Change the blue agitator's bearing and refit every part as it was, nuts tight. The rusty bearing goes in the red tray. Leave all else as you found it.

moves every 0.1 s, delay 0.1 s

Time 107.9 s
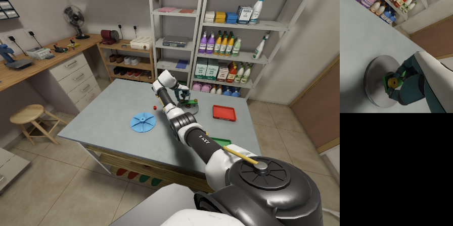C547 R521631407522595480568500573011t515527624i515565625m506543575r490540567l479539560e513593321 E467545

R499498497500469499500t501514496i502487495m500500498r500500497l500501498
R499498497500458500500t502524492i504478491m500500497l501500497
R500498496501452502500t502525491i504476490m500500497r500500497l501500497
R501497496501453507500m500500497r500500497l501501498
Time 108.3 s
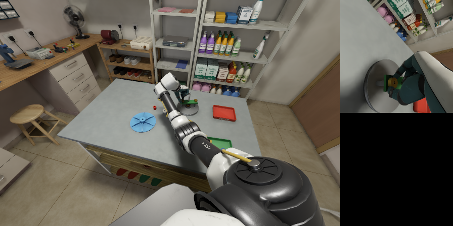C547 R521631407529595489535500594008t516530624i515562624m506543573r490540564l479539558e521603315 E467545

R502497497500457511500m500500497r500500497l501500498
R502497498498460514500m500500497r500500497l500500498
R502497498496462514500m500500497r500500497l500500498
R502497499494462514500
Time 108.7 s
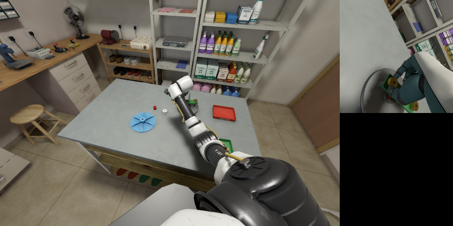C547 R521631407519598505474500597007t516530623i515562624m506543569r490540561l479539555e541609310 E467545

R502497500493459511500m500500497r500501497l500501498
R502497500493456508500
R501497499495456505500m500500497l500501498
R501497499498457502500m500500497r499501499
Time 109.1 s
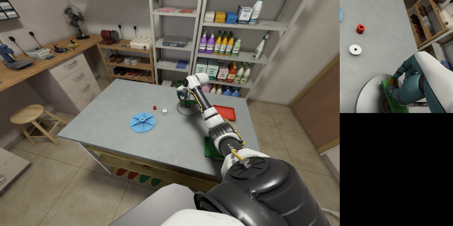C547 R521631408503600502426501567007t516531623i515562625m507544566r491541558l479540553e554600316 E467545

R500497499499462501500
R500497498500476501500
Rm500502499r500501499l500501499
hold
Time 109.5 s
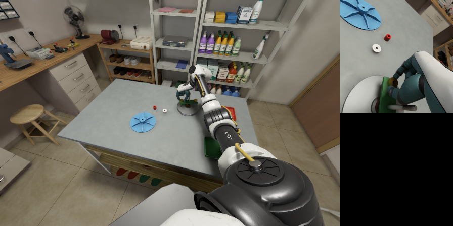C547 R521631408500600500403500524007t517530623i515562625m507544563r490542557l478541551e548589325 E467545

hold
R500497498500504499500t500516495i503483494
R500497498500510499500t500505499i501495499m500499500
R500497498500521500500t500499500i500501500
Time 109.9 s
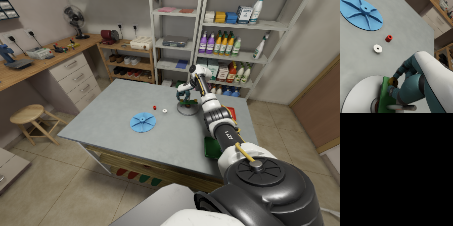C547 R521631407500600500403500524008t517531623i516562625m507545562r490542556l478542551e548589325 E467545

R500497498500531500500t500497500i499503500
R499498497502540499500i500502500
R499498497503545497500
R497498497505545494500
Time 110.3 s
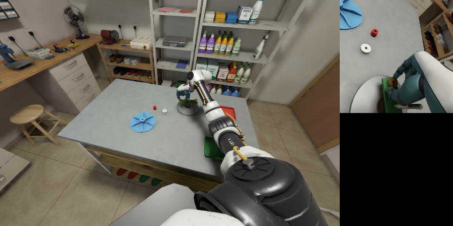C547 R521630407501600501420501559012t516528624i515566625m507544562r490542556l478542551e554598318 E467545

R496498498506542491500
R496499499506539488500t500499500m500500501r500500501l500499501
R497499499504539486500i500501500m500499506r500500503l501498503
R497499500502540485500t499498501i499502500r500499504l501498506
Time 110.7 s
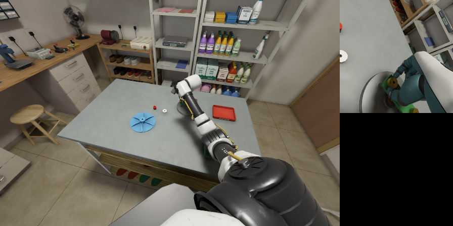C547 R521630407514599504467500594013t516527624i516566625m507544563r490542556l478542551e545608311 E467545

R497499500500542487500m500500506r500498507
R497499500499546492500m500501504
R499498500500549497500i500501500m500501504r500499505l500500502
R501498500502553502500r500500502l500500502
